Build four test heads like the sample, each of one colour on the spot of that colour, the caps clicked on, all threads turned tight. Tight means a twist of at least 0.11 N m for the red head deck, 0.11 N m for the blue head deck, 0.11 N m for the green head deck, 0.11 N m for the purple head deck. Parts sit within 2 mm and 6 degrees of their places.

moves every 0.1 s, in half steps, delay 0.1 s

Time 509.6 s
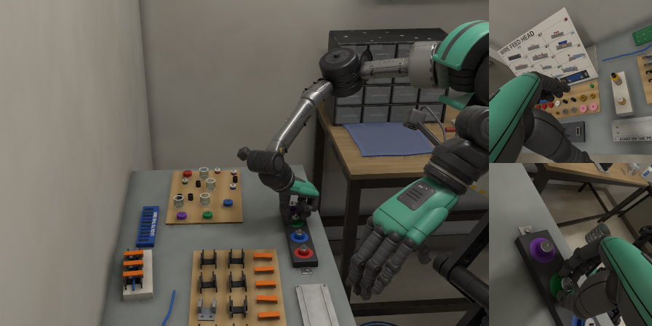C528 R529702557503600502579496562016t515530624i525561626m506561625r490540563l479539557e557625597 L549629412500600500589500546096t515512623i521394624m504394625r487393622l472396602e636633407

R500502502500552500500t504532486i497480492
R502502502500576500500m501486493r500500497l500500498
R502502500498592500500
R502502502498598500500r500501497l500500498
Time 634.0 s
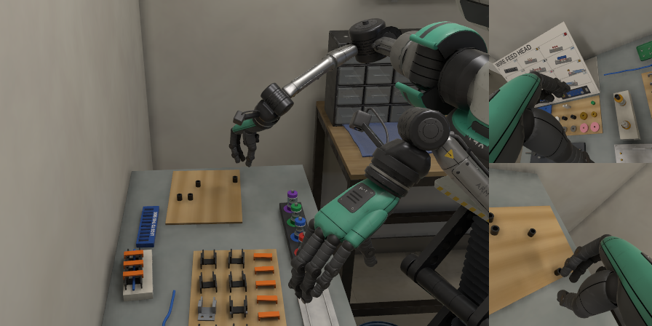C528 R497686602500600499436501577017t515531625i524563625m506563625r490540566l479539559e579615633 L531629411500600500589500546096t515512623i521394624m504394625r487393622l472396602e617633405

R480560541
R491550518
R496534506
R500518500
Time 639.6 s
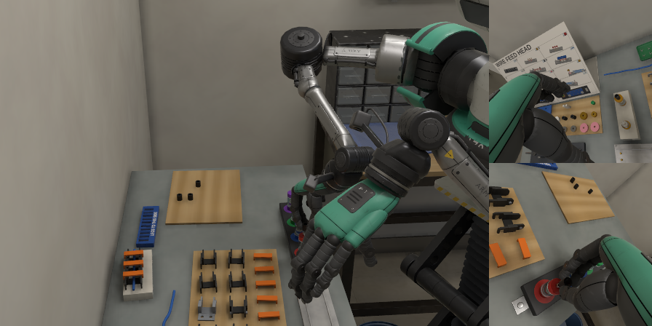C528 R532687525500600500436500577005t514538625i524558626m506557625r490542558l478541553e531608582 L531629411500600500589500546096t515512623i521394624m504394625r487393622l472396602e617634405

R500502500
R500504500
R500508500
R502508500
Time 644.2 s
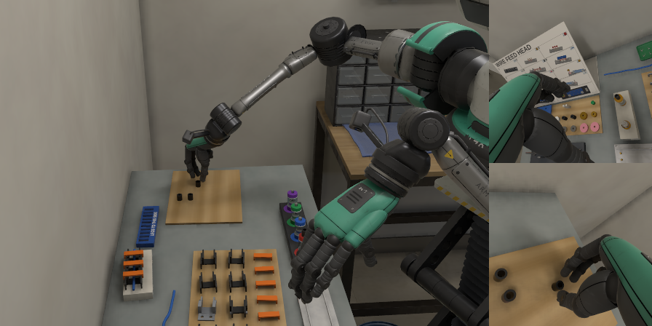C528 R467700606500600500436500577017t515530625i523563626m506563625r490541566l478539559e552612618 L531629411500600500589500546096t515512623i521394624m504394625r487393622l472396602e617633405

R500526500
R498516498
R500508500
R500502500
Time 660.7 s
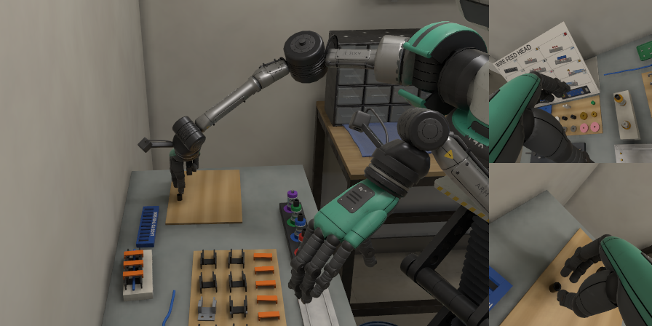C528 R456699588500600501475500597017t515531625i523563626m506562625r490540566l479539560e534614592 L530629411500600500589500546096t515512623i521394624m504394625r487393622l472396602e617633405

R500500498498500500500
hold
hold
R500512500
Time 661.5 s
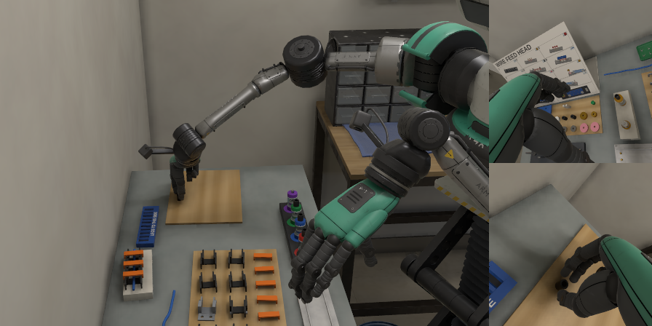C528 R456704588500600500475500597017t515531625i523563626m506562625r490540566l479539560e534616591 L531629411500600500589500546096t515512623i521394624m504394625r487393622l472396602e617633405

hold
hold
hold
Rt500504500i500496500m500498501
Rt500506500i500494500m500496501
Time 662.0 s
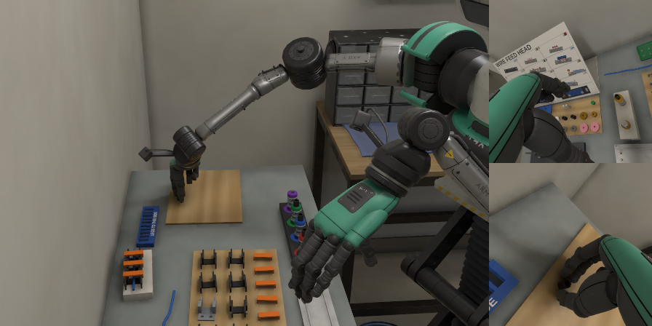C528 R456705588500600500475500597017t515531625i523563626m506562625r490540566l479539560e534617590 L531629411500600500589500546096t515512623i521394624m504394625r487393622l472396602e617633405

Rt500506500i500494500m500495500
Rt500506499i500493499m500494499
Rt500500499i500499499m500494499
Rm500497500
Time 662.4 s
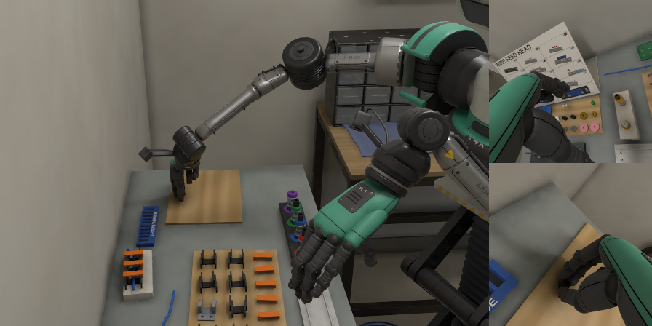C528 R456705588500600500475500597007t514536625i524558626m506557626r490540566l479539560e534617590 L531629411500600500589500546096t515512623i521394624m504394625r487393622l472396602e617633405

Rt501507498i499496499m500499499r500501499l500500499
Rt501510498r500500497l500500498
R500496500t501508498m500500499l500500497
R502482500i499495499m500498499r500500497
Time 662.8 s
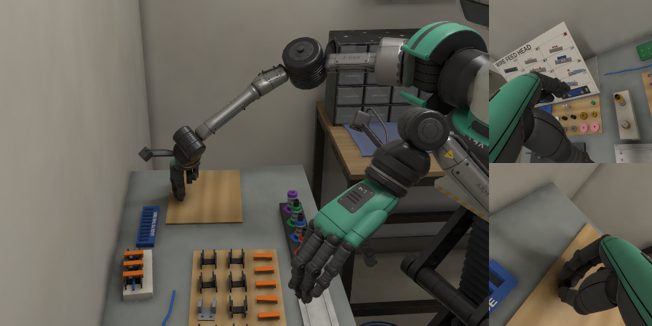C528 R456705588500600500475500597006t515536624i524557626m506556625r490540565l479539559e534617590 L531629411500600500589500546096t515512623i521394624m504394625r487393622l472396602e617633405

R504464498502502500500t500506499i499494498r500500497l500501498
R512440497502506500500r500501498l500501498
R526426495502510502500i499495498r500501498
R550420489500512502500t501508498l500501498
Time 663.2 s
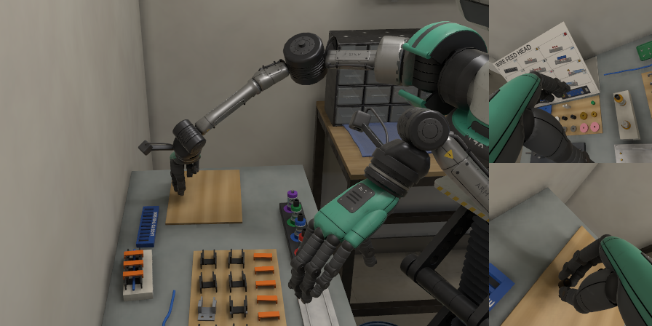C528 R457698587500600501476499597005t514536625i524556626m506556625r490540561l479540556e535613593 L530629411500600500589500546096t515512623i521394624m504394625r487393622l472396602e617633405

R571428484500512500500t502509497r499501498
R589442481500512500500i499495498m500497498l500501498
R599460479502512500500r500501498
R607476477502514500500
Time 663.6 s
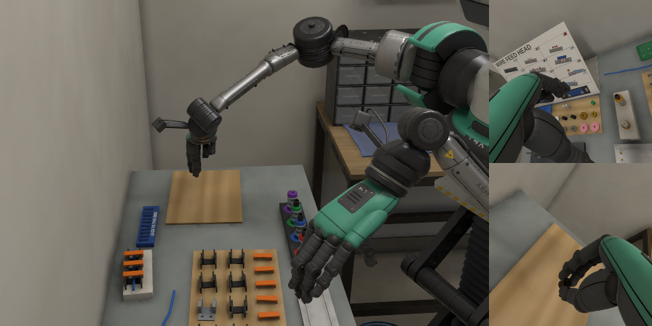C528 R469684585498600501484499599005t514537625i524557626m506556625r490541559l478541554e541607604 L531629411500600500589500546096t515512623i521394624m504394625r487393622l472396602e617633405

R609488476502514500500m500497499
R611494476502514500500
R611500476502512498500e525500529
R611502476500512498500
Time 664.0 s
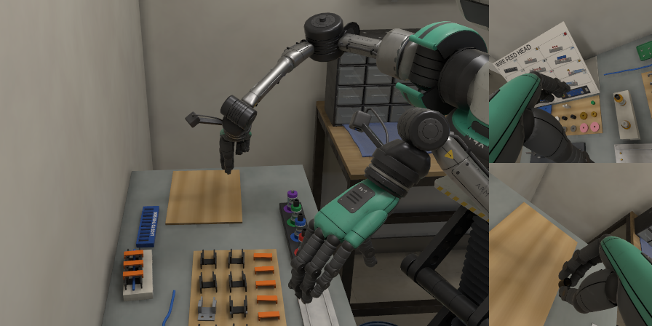C528 R491680580497600503493497600005t514537625i524557626m506556625r490542558l478541553e548607613 L531629411500600500589500546096t515512623i521394624m504394625r487393622l472396602e617633405

R611504476500514500500
R611508476502514500500
R609512478502514498500
R595516479500512498500
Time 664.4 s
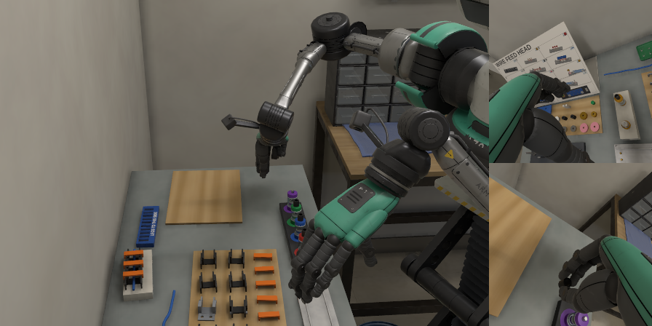C528 R512681575496600504502496600005t514537625i524557626m506556625r490542558l478541553e552608618 L531629411500600500589500546096t515512623i521394624m504394625r487393622l472396602e617633405

R575520484500510498500
R546524490
R522524497
R506516500
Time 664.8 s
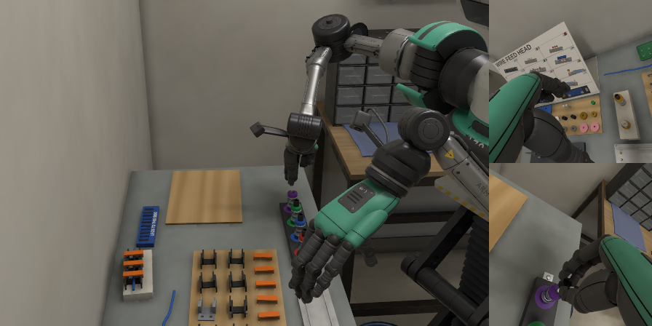C528 R528684572497600504508496600005t514537625i524557626m506556625r490542558l478541553e553610618 L531629411500600500589500546096t515512623i521394624m504394625r487393622l472396602e617633405

R502508500500502500500
hold
hold
hold
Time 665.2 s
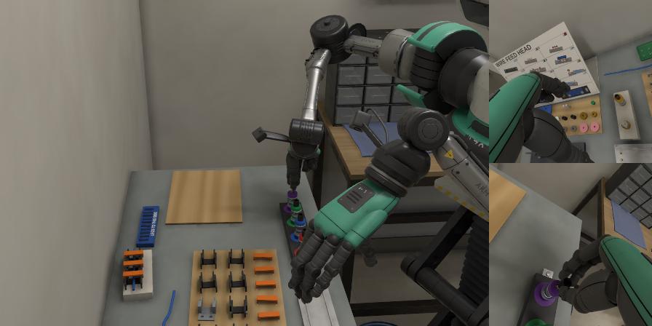C528 R529687572497600505509496599005t514537625i524557626m506556625r490542558l478541553e552610617 L531629411500600500589500546096t515512623i521394624m504394625r487393622l472396602e617633405

R498502500496500496500
R496504500494500492500
R498506500494500494500
R500506500
R500506500
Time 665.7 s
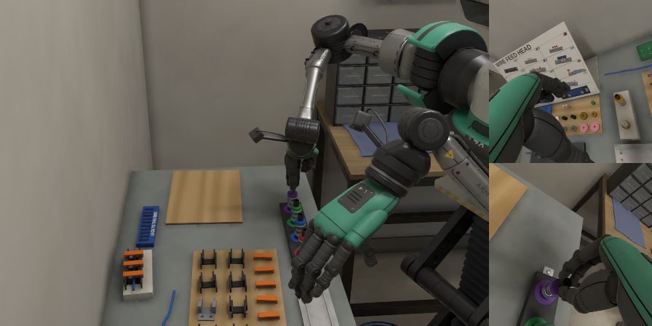C528 R528687572500600501509499600005t514537625i524557626m506556625r490542558l478541553e553610618 L531629411500600500589500546096t515512623i521394624m504394625r487393622l472396602e617633405

R500508500
R500510500
R502508500
R500504500
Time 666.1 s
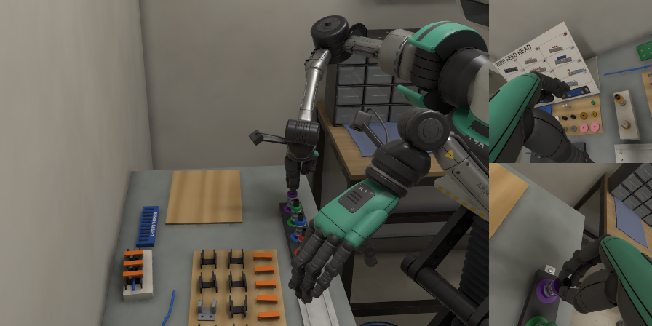C528 R528689572500600501509499600005t514537625i524557626m506556625r490542558l478541553e553611618 L531629411500600500589500546096t515512623i521394624m504394625r487393622l472396602e617633405

R500502500
hold
hold
hold
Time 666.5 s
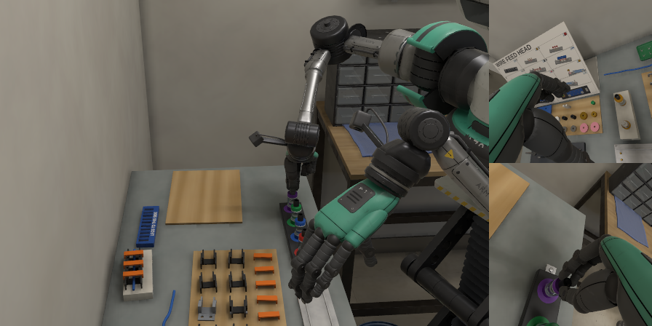C528 R528690572500600501509499600005t514537625i524557626m506556625r490542558l478541553e552611618 L531629411500600500589500546096t515512623i521394624m504394625r487393622l472396602e617633405

Rt501504499i499497499m500498499
R502498500500502500500t500499500i500499500m500499500
Ri500501500m500501500
R500498500t500499500i500502500m500502500
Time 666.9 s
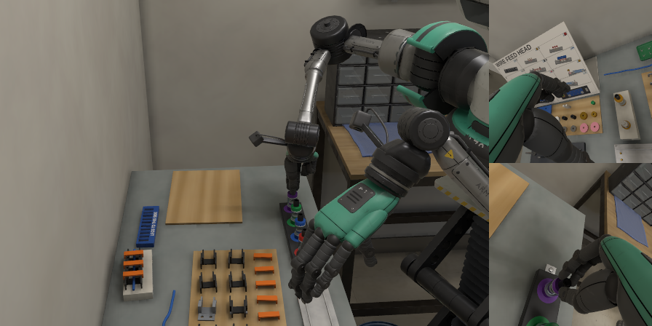C528 R528690572500600501510499600007t514535625i525557626m506557625r490542558l478541553e552611618 L531629411500600500589500546096t515512623i521394624m504394625r487393622l472396602e617633405

R500496500t500499500i500503500m500503500
R500490500t500497500i500503500m500503500
R500480500500498500500t500492500i500508500m500508500r500500502l500499502
R498470502t501488500i499512500m500513500r500500504l501498503
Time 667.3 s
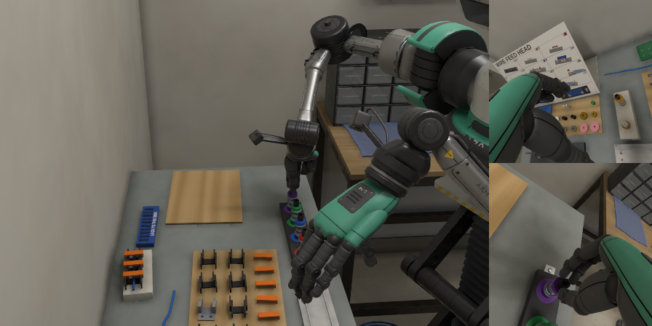C528 R528688572500600501510499600013t514533625i525561626m506560625r490542558l478541553e552611618 L531629411500600500589500546096t515512623i521394624m504394625r487393622l472396602e617633405

R488456505t501485499i499515499m500516500l500499502
R474444507t500483499i499516499m500517500r499500503l500500502
R468442510t500487500i500512500m500512500l500500502
R468446510t500492500i500507500m500507500r500500502
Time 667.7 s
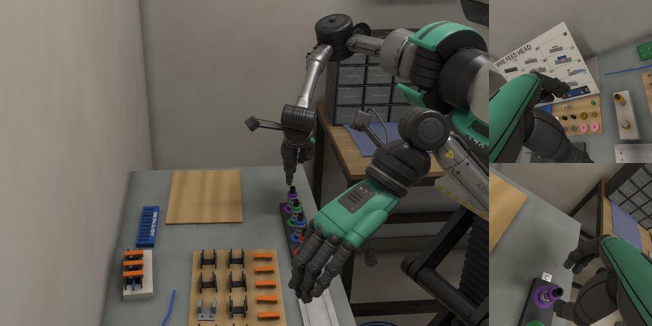C528 R525679573500600501509499600050t515515624i524580625m506580625r490542562l478540556e555610620 L531629411500600500589500546096t515512623i521394624m504394625r487393622l472396602e617633405

R470450510r500500502l500500502e504480502 Le498500500
R470452510500500500500e502468500 Le498500500
R470450508r500499501e502462498
R478460507r500499501l501500501e502470498 Le504496500
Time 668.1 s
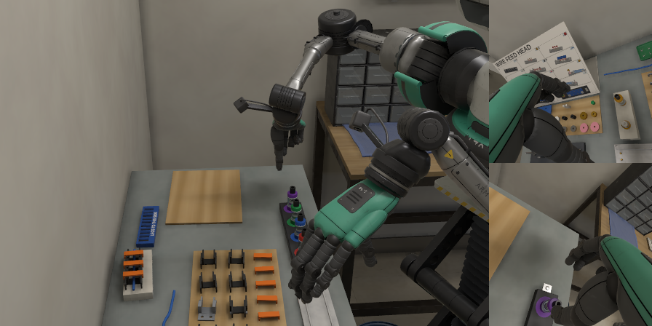C528 R519669574500600500509500600060t515510624i524584625m507584625r490542565l478540558e556606620 L531629411500600500589500546096t515512623i521394624m504394625r487393622l472396602e617634405

R486474505e502478498
R492488502r500499501e502490502
Rl500499501e500496500
R500498500500500500500
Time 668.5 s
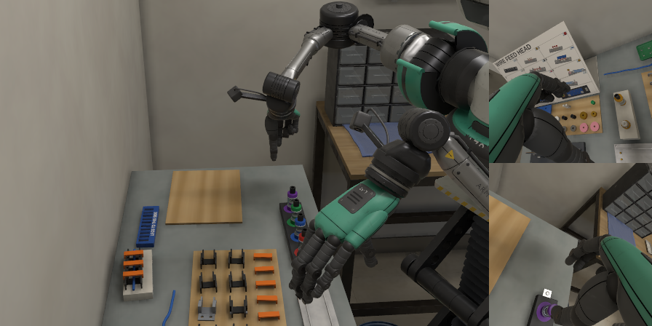C528 R516665575500600500509500600060t515509624i524584625m507584625r490540566l479540559e556602620 L531630411500600500589500546096t515512623i521394624m504394625r487393622l472396602e617633405

hold
hold
hold
hold
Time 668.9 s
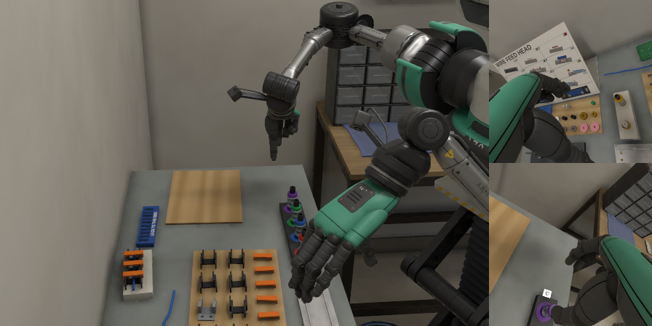C528 R516665575500600500509500600060t515509624i524584625m507584625r490540566l478539560e556602620 L531629411500600500589500546096t515512623i521394624m504394625r487393622l472396602e617633405

hold
hold
hold
hold
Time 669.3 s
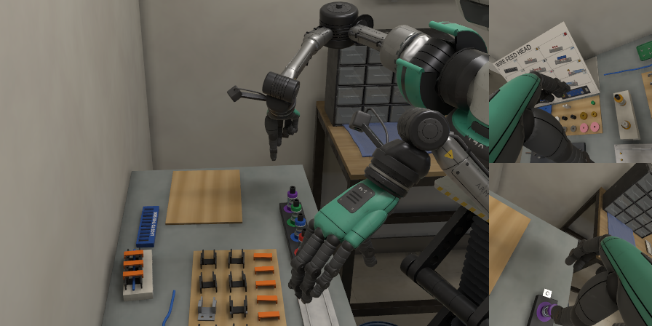C528 R516665575500600500509500600060t515509624i524584625m507584625r490540566l478539560e556602620 L531629411500600500589500546096t515512623i521394624m504394625r487393622l472396602e617633405

hold
hold
hold
hold
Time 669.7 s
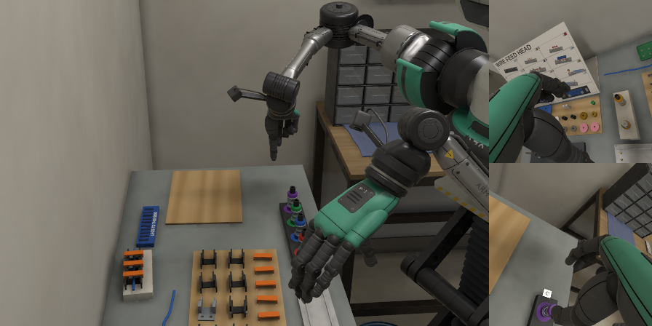C528 R516665575500600500509500600060t515509624i524584625m507584625r490540566l478539560e556602620 L531629411500600500589500546096t515512623i521394624m504394625r487393622l472396602e617633405

done
